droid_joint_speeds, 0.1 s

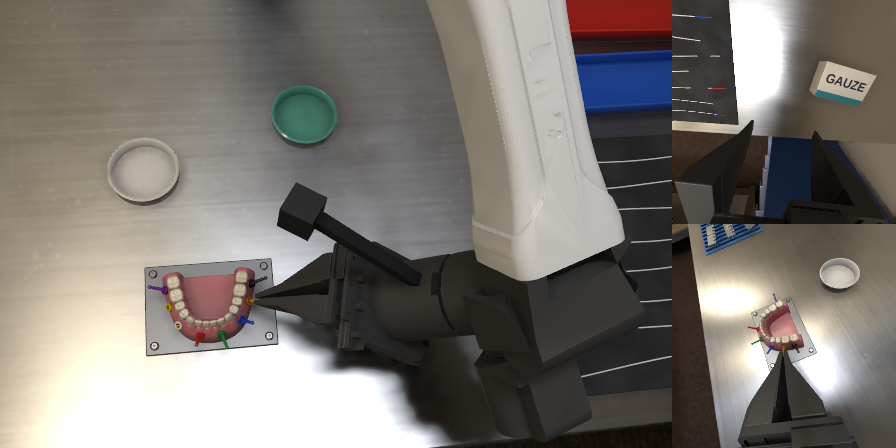R joints 24 46 78 80 126 -52, 425 -280 37, -8 -67 -74, -99 11 0, 2. L joints 1 26 74 81 91 1, 399 297 114, -2 2 -100, 1 100 2, 75. Camera 566 -287 564, -36 10 -93, 1 99 11

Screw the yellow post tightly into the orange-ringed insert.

[-0.06, 0.00, -0.09, -0.14, 0.10, 1.26, 1.00, 0.00, 0.00, 0.00, 0.00, 0.00, 0.00, 0.00]
